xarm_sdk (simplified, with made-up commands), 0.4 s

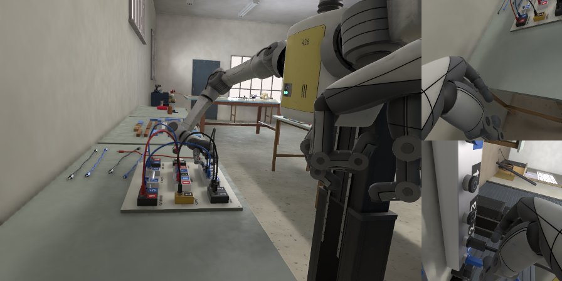R 325 -302 84, -9 89 -45, -99 -11 -2, 13, tips 16 30 122, 18 72 124, 7 47 78, -11 44 70. L 315 535 303, 0 0 -100, -70 71 0, 12, tips 16 -31 122, 18 -71 123, 6 -47 80, -11 -44 71. Base. Camera 499 763 400, -17 -97 -20, -99 16 5
right.set_servo_cartesian([324.9, -301.8, 83.7, -177.4, 63.5, -81.2])
right.set_gripper_position(106)
right.move_thumb(16.3, 30.2, 122.2)
right.move_index(17.6, 71.7, 123.6)
right.move_middle(7.1, 47.0, 78.4)
right.move_ring(-10.8, 43.7, 69.9)
left.set_servo_cartesian([314.8, 534.6, 303.3, 179.9, 0.1, -135.3])
left.set_gripper_position(98)
left.move_thumb(16.4, -30.6, 121.7)
left.move_index(18.1, -70.9, 123.4)
left.move_middle(6.3, -46.7, 79.6)
left.move_ring(-10.8, -43.6, 71.2)
base.move(0.0, 0.0, 0.0)

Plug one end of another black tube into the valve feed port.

right.set_servo_cartesian([330.2, -313.0, 92.6, -176.8, 62.8, -82.1])
right.set_gripper_position(104)
right.move_thumb(16.6, 30.5, 122.0)
right.move_index(17.6, 71.3, 123.8)
right.move_middle(7.1, 47.1, 80.4)
right.move_ring(-10.8, 43.7, 71.4)
left.set_servo_cartesian([315.2, 534.3, 303.0, 179.9, 0.1, -135.3])
left.set_gripper_position(101)
left.move_thumb(16.9, -30.7, 121.8)
left.move_index(17.9, -70.9, 123.3)
left.move_middle(6.7, -46.5, 79.7)
left.move_ring(-10.8, -43.4, 70.8)
